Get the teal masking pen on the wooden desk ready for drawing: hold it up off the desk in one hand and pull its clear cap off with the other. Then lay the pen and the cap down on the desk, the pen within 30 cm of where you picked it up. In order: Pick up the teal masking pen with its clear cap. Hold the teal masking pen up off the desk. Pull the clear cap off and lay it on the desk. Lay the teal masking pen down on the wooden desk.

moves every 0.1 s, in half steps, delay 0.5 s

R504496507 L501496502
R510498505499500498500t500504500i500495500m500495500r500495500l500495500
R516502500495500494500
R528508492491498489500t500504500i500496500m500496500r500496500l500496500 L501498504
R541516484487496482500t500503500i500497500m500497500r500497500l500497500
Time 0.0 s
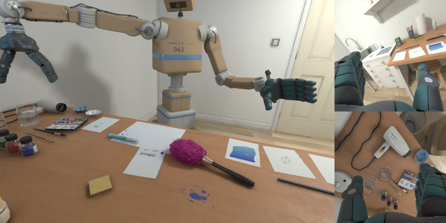C521 R344531435501600500591499540156t500404681i543593684m514593684r486593684l457593684e387459506 L642551432499507400409540504156t500597680i543407683m514407683r486407683l457407683e612550576

R552520475483498477500t500502501i500499500m500499500r500499500l500499500
R558518467478498474500t500515505i500494502m500494502r500494502l500494502
R563514463477498472500t500502500i500501500m500501500r500501500l500501500
R563512463477498472500t500511503i500496501m500496501r500496501l500496501
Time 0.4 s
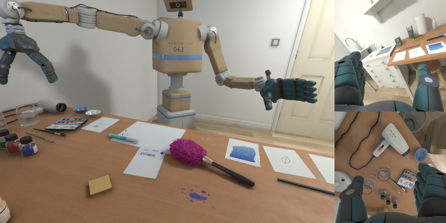C521 R346532433504600498591497541155t500408681i543588684m514588684r486588684l457588684e387459506 L642551432499507400409540504156t500597680i543407683m514407683r486407683l457407683e612550575

R561508461477498472500t500520504i500492502m500492502r500492502l500492502
R561504461475500471500t500526504i500489502m500489502r500489502l500489502
R560500460474500472500t500493498i500503499m500503499r500503499l500503499
R559494458475502474500t500482494i500508497m500508497r500508497l500508497
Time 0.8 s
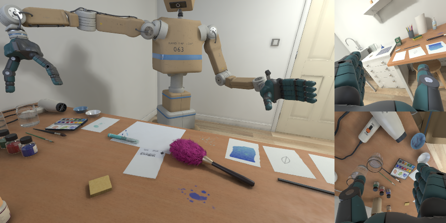C521 R357537426521597485589487543144t500414683i543585685m514585685r486585685l457585685e386463506 L642551432499507400409540504156t500597680i543407683m514407683r486407683l457407683e612550576

R559490458475504474500
R558488457475506474500
R553486458475506474500
R552482456474508475500t500497499
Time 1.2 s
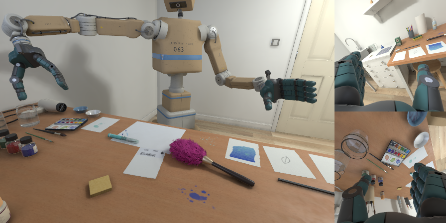C521 R370539416541586470585476547119t500431687i543577686m514577686r486577686l457577686e386469507 L642551432499507400409540504156t500597680i543407683m514407683r486407683l457407683e612550576

R552480456475510474500
R550480457475512474500
R549480456477514475500
R548480454479518476500
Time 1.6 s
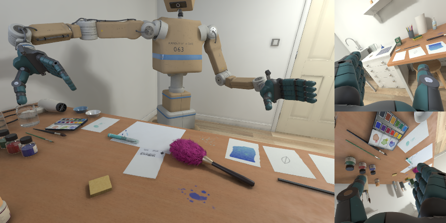C521 R383538405555570455581468549147t500413681i543586683m514586683r486586683l457586683e386475507 L643551433499507400409540504156t500597680i543407683m514407683r486407683l457407683e612550576

R553486455482522476500
R560494457485524479500
R568506466490528485500
R576518478495530491500
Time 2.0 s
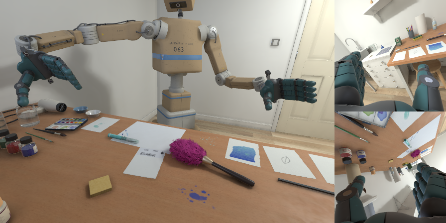C521 R394534394562550440578461549149t500411681i543586683m514586683r486586683l457586683e386481508 L642551432499507400409540504156t500597680i543407683m514407683r486407683l457407683e612550576

R581526497499530498500
R585528514502530506500
R573522525502526509500
R553502526498518507500
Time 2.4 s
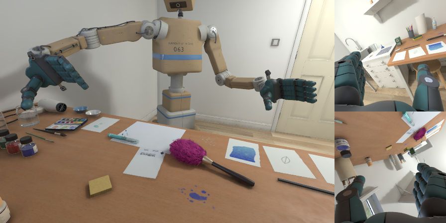C521 R405532384558532425579453541149t500411681i543586683m514586683r486586683l457586683e386486511 L642551432499507400409540504156t500597680i543407683m514407683r486407683l457407683e612550576

R536492524497512505500
R531496524500510506500
R532498525501514507500
R537492529499522508500
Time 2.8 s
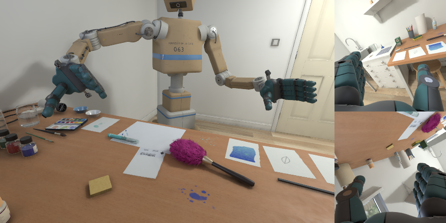C521 R422539382539533414586453522149t500411681i543586683m514586683r486586683l457586683e384488516 L642551433499507400409540504156t500597680i543407683m514407683r486407683l457407683e612550576

R540484532498530510500
R532486528503536510500
R522496520512536508500
R517510511519532504500
